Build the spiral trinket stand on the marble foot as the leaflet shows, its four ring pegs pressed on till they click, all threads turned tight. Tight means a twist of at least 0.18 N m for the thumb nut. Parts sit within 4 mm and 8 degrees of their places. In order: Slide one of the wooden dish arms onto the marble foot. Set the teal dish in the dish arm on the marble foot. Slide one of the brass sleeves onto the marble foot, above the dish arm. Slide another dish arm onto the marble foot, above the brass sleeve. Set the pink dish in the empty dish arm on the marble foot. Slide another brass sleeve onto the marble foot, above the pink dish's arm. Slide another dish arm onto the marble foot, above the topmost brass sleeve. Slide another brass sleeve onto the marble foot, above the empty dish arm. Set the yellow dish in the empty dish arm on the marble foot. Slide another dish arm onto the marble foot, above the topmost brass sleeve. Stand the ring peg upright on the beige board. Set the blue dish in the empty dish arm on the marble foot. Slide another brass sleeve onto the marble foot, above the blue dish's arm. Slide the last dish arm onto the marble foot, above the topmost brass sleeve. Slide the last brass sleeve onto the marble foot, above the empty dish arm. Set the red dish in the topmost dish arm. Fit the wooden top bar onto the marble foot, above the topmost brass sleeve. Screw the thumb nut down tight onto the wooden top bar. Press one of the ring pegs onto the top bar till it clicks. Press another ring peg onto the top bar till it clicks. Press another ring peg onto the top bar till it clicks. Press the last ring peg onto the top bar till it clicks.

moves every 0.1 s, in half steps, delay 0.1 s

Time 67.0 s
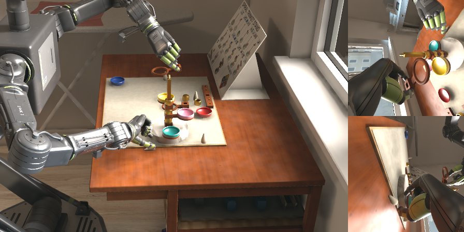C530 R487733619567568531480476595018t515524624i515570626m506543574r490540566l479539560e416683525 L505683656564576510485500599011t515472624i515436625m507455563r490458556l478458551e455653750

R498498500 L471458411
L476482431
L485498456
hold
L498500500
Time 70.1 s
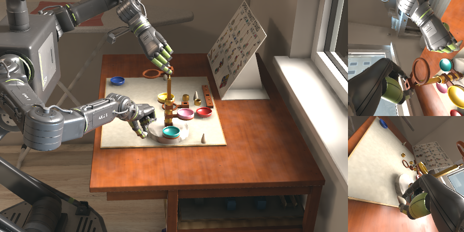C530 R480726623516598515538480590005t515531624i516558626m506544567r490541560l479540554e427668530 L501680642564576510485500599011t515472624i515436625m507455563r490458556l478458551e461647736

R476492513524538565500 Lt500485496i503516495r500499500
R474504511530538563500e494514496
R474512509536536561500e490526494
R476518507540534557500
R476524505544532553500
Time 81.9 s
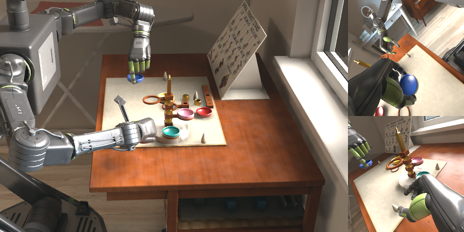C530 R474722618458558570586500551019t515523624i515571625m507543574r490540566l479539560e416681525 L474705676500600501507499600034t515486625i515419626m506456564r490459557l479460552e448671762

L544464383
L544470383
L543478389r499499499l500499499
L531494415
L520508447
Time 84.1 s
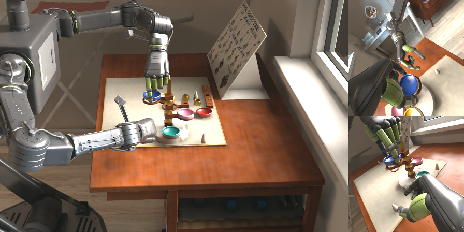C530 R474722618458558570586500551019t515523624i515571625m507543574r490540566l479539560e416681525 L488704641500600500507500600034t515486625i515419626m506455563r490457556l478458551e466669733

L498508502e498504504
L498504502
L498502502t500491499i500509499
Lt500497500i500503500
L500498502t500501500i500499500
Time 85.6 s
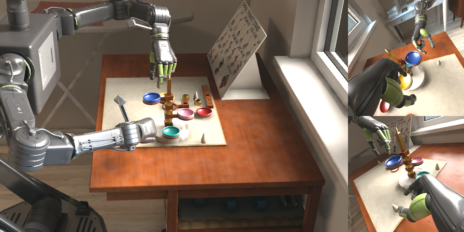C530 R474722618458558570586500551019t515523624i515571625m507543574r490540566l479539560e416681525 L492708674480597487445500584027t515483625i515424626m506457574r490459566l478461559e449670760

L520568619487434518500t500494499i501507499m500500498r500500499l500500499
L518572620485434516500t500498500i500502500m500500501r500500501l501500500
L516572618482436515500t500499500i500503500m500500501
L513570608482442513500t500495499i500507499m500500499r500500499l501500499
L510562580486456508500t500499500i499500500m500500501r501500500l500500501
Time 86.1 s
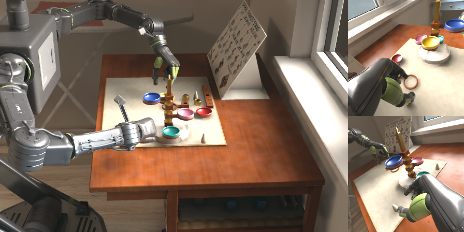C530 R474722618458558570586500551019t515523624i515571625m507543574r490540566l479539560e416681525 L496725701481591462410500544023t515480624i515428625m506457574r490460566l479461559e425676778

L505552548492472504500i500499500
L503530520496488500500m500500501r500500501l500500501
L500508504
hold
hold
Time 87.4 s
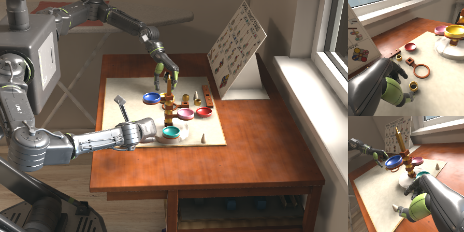C530 R474722618458558570586500551019t515523624i515571625m507543574r490540566l479539560e416681525 L497732707485589456406500533023t515479624i515427625m506457574r490460566l479461560e421678780

L491516480
L491522480
L494522488t500494500i500505500e506500498
L496516496
hold
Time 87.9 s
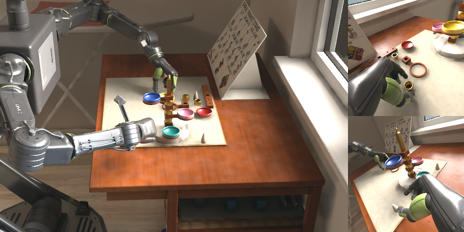C530 R474722618458558570586500551019t515523624i515571625m507543574r490540566l479539560e416681525 L496737704485589456406500533019t515477625i515429625m506457574r490460566l479461560e422678779

L498502500t500495500i500505500
Lt500496500i500505500
Lt500496500i500505500
Lt500499500i500502500
Lt500495498i500505498m500500499r500500499l500500499
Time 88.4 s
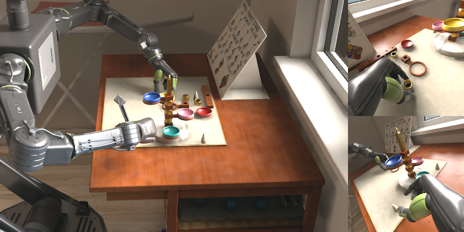C530 R474722618458558570586500551019t515523624i515571625m507543574r490540566l479539560e416681525 L496737704485589456406500533012t515472625i515434626m506457574r490460566l479461560e422679779

L500492498t500490497i501509497m500500497r500500497l500500497
L500466490t501488497i502511497l501500497
L501434476m500500497r500500497
L504414448m500500497r500500497l501499497
L506408420i501511497m500500497
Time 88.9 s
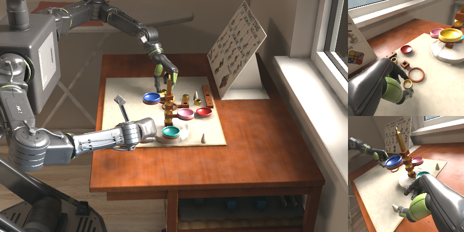C530 R474722619458558570586500551019t515523624i515571625m507543574r490540566l479539560e416681525 L497726698485589456405500533010t515470624i516435625m507456570r490460562l479461556e425677778

L507404406m500500497r500500497
L507404404m500500497r500500497l500500498e571470460
L507406404
L507406404m500500497r500499497l500500498
L507404404
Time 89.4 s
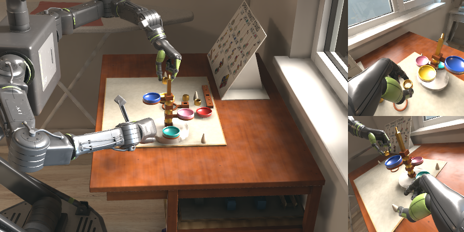C530 R474722618458558570586500551019t515523624i515571625m507543574r490540566l479539560e416681525 L499701672485589456405500533010t515471624i516435625m507456566r490460558l479460553e443669766

L507406404
L507408406m500499498r499499499l500499499
L507416408
R498498500 L506446420
L504478438m500499499r500499499l500499499e528476447
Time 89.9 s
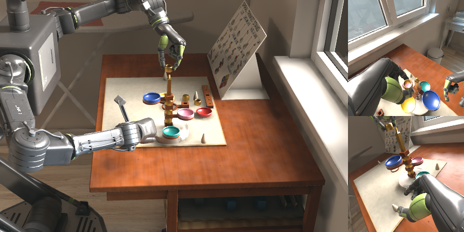C530 R474722618458558570586500551019t515523624i515571625m507543574r490540566l479539560e416681525 L502680648485589456405500533010t515470624i515435625m507455563r490458557l478459552e459658746

L501496468
L500498492
hold
hold
hold
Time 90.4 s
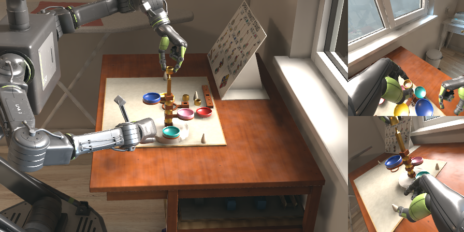C530 R474722618458558570586500551019t515523624i515571625m507543574r490540566l479539560e416681525 L502680643485589456405500533011t515470624i515435625m507455563r490458556l478458551e461657742

hold
hold
L498498504
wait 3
L496510502
L496520502498500500500
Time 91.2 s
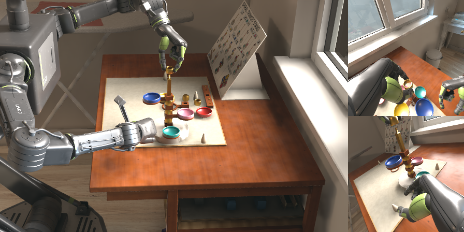C530 R474722618458558570586500551019t515523624i515571625m507543574r490540566l479539560e416681525 L502680643485589456405500533011t515470624i515435625m507455563r490458556l478458551e461657743

L496526502
L498528502
L498530502
L498530502
L498544500
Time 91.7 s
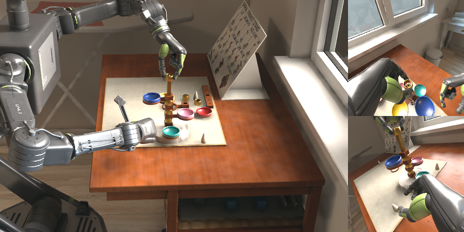C530 R474722618458558570586500551019t515523624i515571625m507543574r490540566l479539560e416681525 L502688644485588455405500533011t515470624i515435625m507455563r490458556l478458551e460662744

L498556502
L498550502
L498532502e500510500
L498516502
L498506502t502492498i501508498
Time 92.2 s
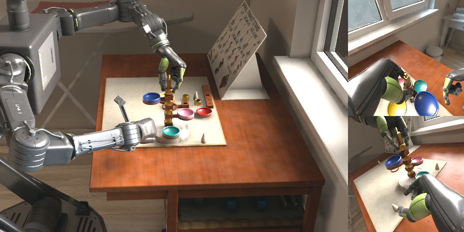C530 R474722618458558570586500551019t515523624i515571625m507543574r490540566l479539560e416681525 L502700643485588455405500533011t515471624i515435625m507455563r490458556l478458551e460667745

Lt500497499i500503499
L498494504t500501500i500499500
L505474520504504498500t500503500i500497500
L511460538508510496500t500505500i500495500
L518478555518526491500t500508500i500493500m500501505r500500503l500502504
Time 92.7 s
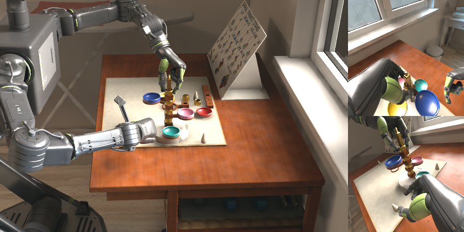C530 R474722618458558570586500551019t515523624i515571625m507543574r490540566l479539560e416681525 L503697646485589457406501535014t515473624i515433625m507455563r490458556l478458551e459665747

L522510569530542485500t500506500i500495500m500502507r500501504l500501503
L526534577535552479500t500503500i500498500m500501508r500502507l501502506
L524546579537558473500t500501500i500499500m500501507r500500504l501500503
L522554577535560467500t500501500r500500504l500500503
L518560577533560463500r500500502l500500502e479518531
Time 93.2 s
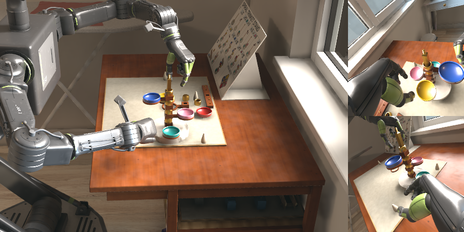C530 R474722618458558570586500551019t515523624i515571625m507543574r490540566l479539560e416681525 L510704666491599490429500570022t515479624i515427625m507457572r490459562l478460556e456667752

L516564576529560459500r500500502
L514568574523560457500m499500501r500500502
L510576568519558457500r500500502l501500501
L510574560513554458500
L505566540507540468500r500501501
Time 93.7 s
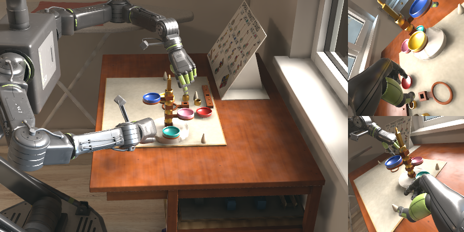C530 R474722618458558570586500551019t515523624i515571625m507543574r490540566l479539560e416680525 L515723686528596508476499597023t515480624i515427625m506457574r490459565l479460559e447676763

L503554520503522482500l500501501
L500530506502510492500
hold
hold
hold
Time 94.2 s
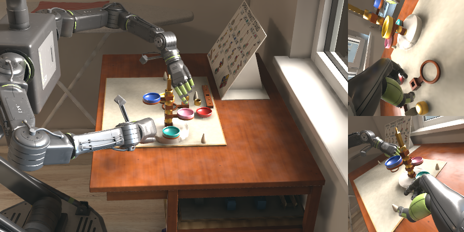C530 R474722618458558570586500551019t515523624i515571625m507543574r490540566l479539560e416680525 L516732690541591505491499600023t515480624i515427625m506457574r490460566l478461560e444680764

hold
hold
hold
L498496498
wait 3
L500518500
L500536500t500495500i500505500
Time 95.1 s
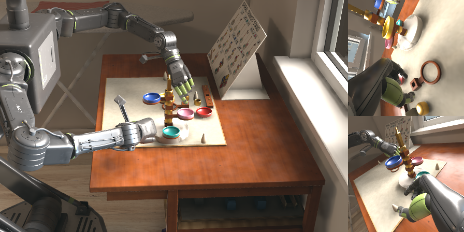C530 R474722618458558570586500551019t515523624i515571625m507543574r490540566l479539560e416680525 L516732690541591505491499600023t515480624i515427625m506457574r490460566l478461560e445681764

L498530500
L498510498
L498500498t500496500i500505500
Lt500496500i499505500
Li500505500
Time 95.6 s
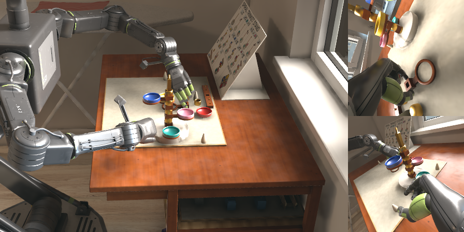C530 R474722618458558570586500551019t515523624i515571625m507543574r490540566l479539560e416680525 L516737689541591505491499600014t515474624i516432626m506457574r490460566l478461560e445683764

Lt500496500i500506500
Lt500497499i500505499
L498494500500498500500t501491498i501510497m500499498r500500498l501499498
L498470500500494500500t501485496i502515495m501500497r500500497e502478504
L498438498500486500500t501484495l501500497e502470504
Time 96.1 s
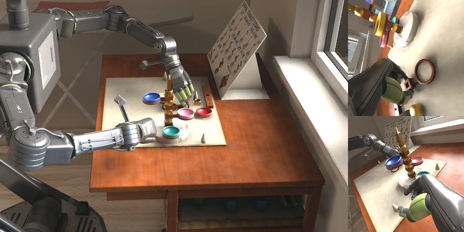C530 R474722618458558570586500551019t515523624i515571625m507543574r490540566l479539560e416681525 L516735689540591505489499599011t515472624i515436625m506456572r490460565l479460558e445681764

L498408492500468500500t501483495i502515495m500500497r500500497l501500497e504460502
L496390484500450500500m500500497r500500497
L493384476500436500500m500500497r500500497l500500498
L493378468500428500500m500500497r500500497l500500498
L491378460500426500500
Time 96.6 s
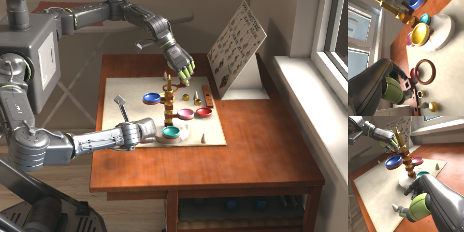C530 R474722618458558570586500551019t515523624i515571625m507543574r490540566l479539560e416681525 L515707685534591523445499584010t515472624i515436625m507457568r490460561l479461555e450669760

L488384450500426500500m500500497r500499497l500499498
L484394434500424500500e561418390
L478408421500424500500m500500497r500499498l500499498
L471430405502426500500
L469452395502428500500m500499498r499499498l500499499e527426333
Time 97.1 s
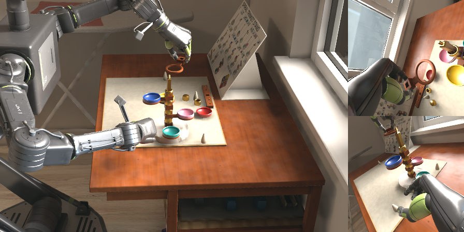C530 R474722618458558570586500551019t515523624i515571625m507543574r490540566l479539560e416681525 L510681667512591539405500530010t515472624i515436625m507456564r490459557l479459552e464649730

L467476393500432500500e501420334
L467490399500438500500e481432343
L471502419500458500500m500499499r500498499l500499499e478458379
L480506443500480498500e484482420
R498498504500500500500 L489506472
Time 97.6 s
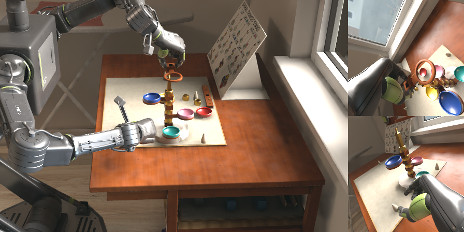C530 R474722618458558570586500551019t515523624i515571625m507543574r490540566l479539560e416681525 L502679643494591541401500485011t515472624i515436625m507455563r490457556l478458551e461635695

L494502492
hold
hold
L498510502496502500500e500498504
L500524504492502500500e498494510
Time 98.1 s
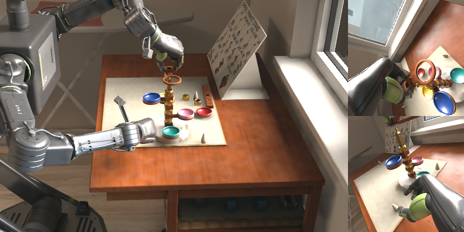C530 R474722618458558570586500551019t515523624i515571625m507543574r490540566l479539560e416681525 L502681642494591540401500486011t515472624i515436625m507455562r490457555l478458550e461635694

L500530506e500498510
L498532504
L498536502
L498540502
L498540502
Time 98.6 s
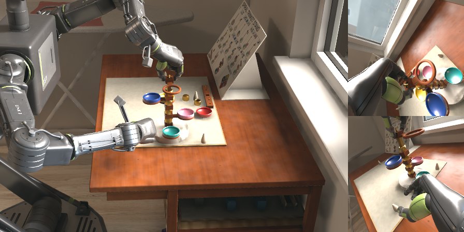C530 R474722618458558570586500551019t515523624i515571625m507543574r490540566l479539560e416681525 L502691642494592538401500486011t515472624i515436625m507455562r490457555l478458550e463637695

L498536502
L498522502500500498500
L498510502t502487497i502512497
Lt501495499i500504499
L498500504t501501500i500499500
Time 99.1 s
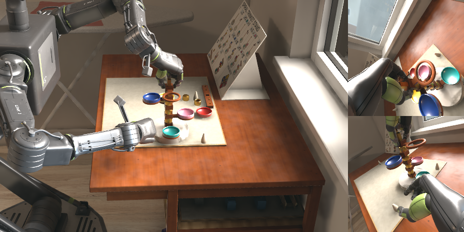C530 R474722618458558570586500551019t515523624i515571625m507543574r490540566l479539560e416681525 L502695642495592538401501486012t514472624i515436626m507454561r490457555l478458550e464640695

R500498502 L500472504t501503500i500497500
L500450512498502500500t501505500i500495500
L503468548496504500500t501507500i500492500m500500502r500502504l500502503
L509506586494508500500t500504500i500494500m500501506l501503504e503494594
L525538611492514500500t500502500m500503508r500502507l500502504e504512622
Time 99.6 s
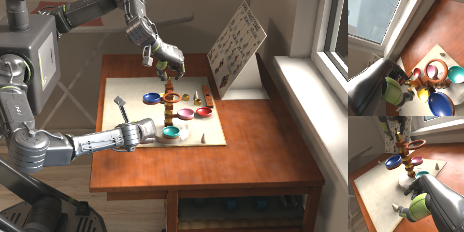C530 R474722618458558570586500551019t515523624i515571625m507543574r490540566l479539560e416681525 L504691651496593537401500489023t515479624i515428625m507455564r490458558l478460553e463637706

L540552615490520498500m500502508r500500504l501502504e498530632
L555564606486528500500m499500506r500500503e492548630
L567570594482534501500r500500502l501501503e484560625
L567576592478542503500r500500502e474570623
L561582590474548505500m500500501r500500502e464576615
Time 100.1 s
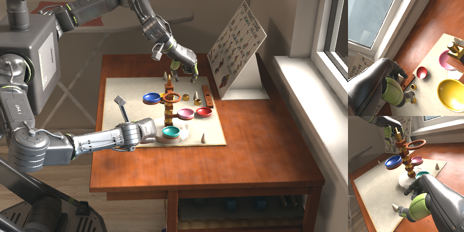C530 R474722618458558570586500551019t515523624i515571625m507543574r490540566l479539560e415681525 L520711680504598521402499522023t515479624i515427626m506456573r490459564l479462558e460650740

L551580586472550509500m500500501r500500502l500500501e459574597
L542576579474550511500l500500501e464560569
L534564563478542507500r500501501e475544541
L523558541484528502500l500499501
L513542522492516502500
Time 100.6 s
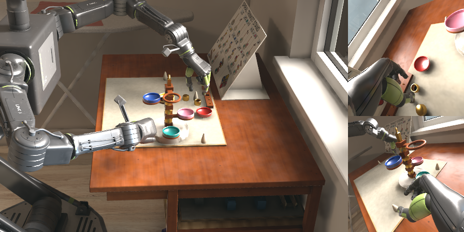C530 R474722618458558570586500551019t515523624i515571625m507543574r490540566l479539560e415681525 L529729695500600502416499554023t515479624i515427626m506457574r490460566l478462559e453665756

L504518508
hold
hold
hold
L496516496
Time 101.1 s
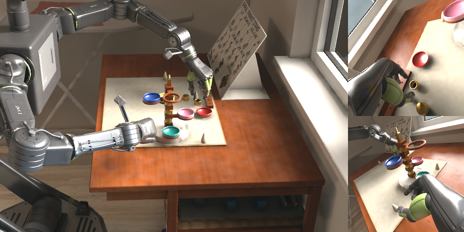C530 R474722618458558570586500551019t515523624i515571625m507543574r490540566l479539560e415681525 L530732696500600501417499556023t515479624i515427626m506457574r490460566l478461559e453667757

L492532492t500495500i500505500
L492528492
L496510496i500506500
Lt500496500i500506500
Lt500496500i500506500
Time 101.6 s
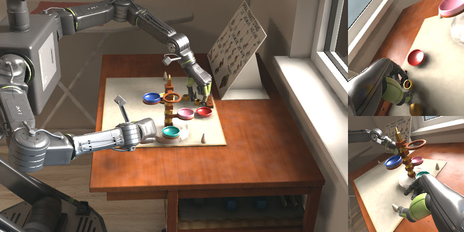C530 R474722618458558570586500551019t515523624i515571625m507543574r490540566l479539560e415681525 L529737695500600501417499556015t515474624i515433626m506457574r490460566l478461559e453669756

Li500506500
Lt500496500i500501500
Lt500497499i500505498
L498494500t501492498i501509497m500500498r500500498l501500498
L496468494t501489497i502513496m500500497r500500497
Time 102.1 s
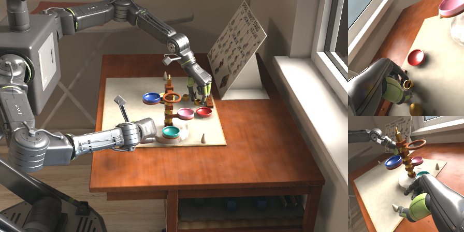C530 R474722618458558570586500551019t515523624i515571625m507543574r490540566l479539560e415681525 L529737695500600501417499556011t515472624i515436625m506456574r490460566l479461559e453669756

L489436480l501500497
L475414455t501488497m500500497r500500497e502458494
L460406429m500500497r500500497l501500498e507450484
L455404417m500500497l501500498e511448476
L455406417m500500497r500500497l500500498e513446468
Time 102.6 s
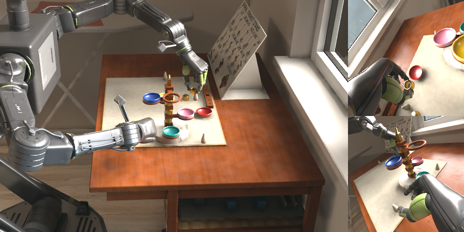C530 R474722618458558570586500551019t515523624i515571625m507543574r490540566l479539560e416681525 L521713679500600501417500556011t515472624i516437625m506456569r490460561l479461555e454659754

L455404417e513442462
L453406417m500500497r500499497l500500498
L453406417
L455406417498500500500m500500497r500499498l500499498
L455408417
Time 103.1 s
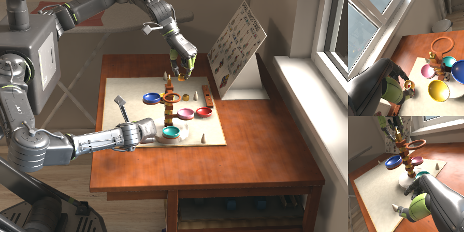C530 R474722618458558570586500551019t515523624i515571625m507543574r490540566l479539560e416681525 L510691659500600501417500556011t515472624i516437625m506456565r491459558l479460553e457644742

L456416421e504444438
L462446431m500499498r499499499l500499499e504456444
L470478447e505476456
L483496473
L494500494r500498499l500499499
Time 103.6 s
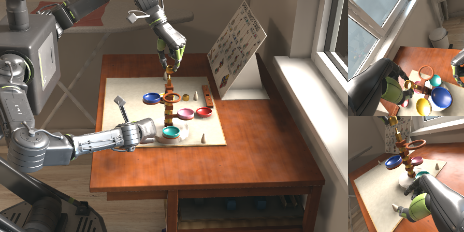C530 R474722618458558570586500551019t515523624i515571625m507543574r490540566l479539560e416681525 L502679642500600501417500556011t515472624i516437625m506455562r490458556l478459551e458635729

hold
hold
hold
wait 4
L498508502504500498500
L498520502508500496500
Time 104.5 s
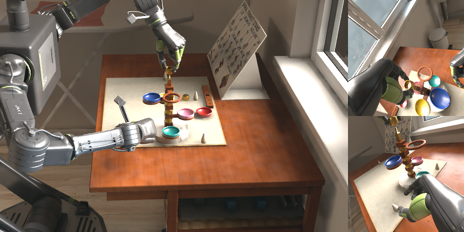C530 R474722618458558570586500551019t515523624i515571625m507543574r490540566l479539560e416681525 L502680643501600501417500556011t515472624i516437625m506455562r490457556l478458551e458635729

L498526502
L498528502
L498528502
L498528502
L498524502
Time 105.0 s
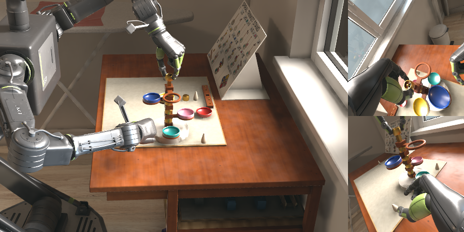C530 R474722618458558570586500551019t515523624i515571625m507543574r490540566l479539560e416681525 L502687643502600504417500556011t515472624i516437625m506455562r490457556l478458551e460638729

L498520502
L498512502
L498506502t502491498i501508498
Lt500497499i500503499
L500494504t500501500i500499500
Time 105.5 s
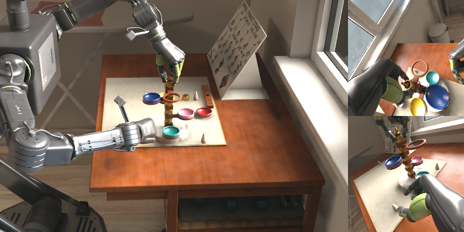C530 R474722618458558570586500551019t515523624i515571625m507543574r490540566l479539560e416681525 L502691643502600504417500556011t515472624i516437625m506455562r490457556l478458551e461639729

L504474510t500503500i500497500
L513458520500498500500t500505500i500495500
L527476533500494500500t500507500i500492500m500501505r500502504l501502504e493494516
L542512549498492500500t500504500i500494500m500502507l500501503e497510524
L554548560498490500500m500501509r500502507l501502506
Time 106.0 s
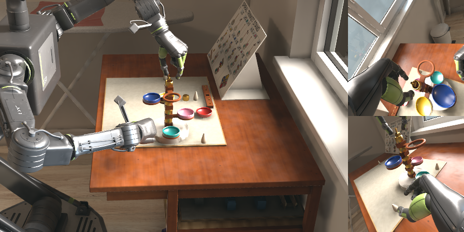C530 R474722618458558570586500551019t515523624i515571625m507543574r490540566l479539560e416681525 L508688649502600504415500553022t515479624i516428625m506456566r490459559l478460553e459639732

L562568568498486500500t500504500i499495500m500500506r500500504
L562576568498486500500t500516500i499483500m500500505r500500502l500501502
L560580566498486500500t500516500m500500503r500500502l500500502
L558584562498486500500i500488500r500500502e505546520
L554586560498486500500e506544512
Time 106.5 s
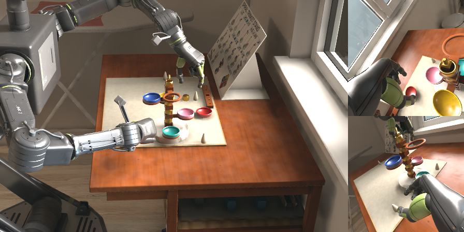C530 R474722618458558570586500551019t515523624i515571625m507543574r490540566l479539560e416681525 L525709666500600502409499542045t515494624i515412625m506457574r490459564l478461558e461651740

L550588554498486500500r500500502l500500502e506546508
L544590549498486500500e508552504
L527576533498490498500r500501501l501500501e508544500
L512556516r500501501e506526496
L502528506500498500500e504516496
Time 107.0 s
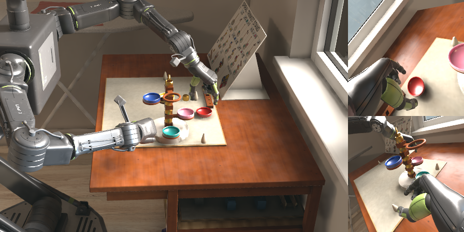C530 R474722618458558570586500551019t515523624i515571625m507543574r490540566l479539560e415681525 L534729677500600501406500533047t515496624i515411626m506457574r490459566l479461559e462662741

Le502508498
hold
L498498500
hold
hold
L498518494
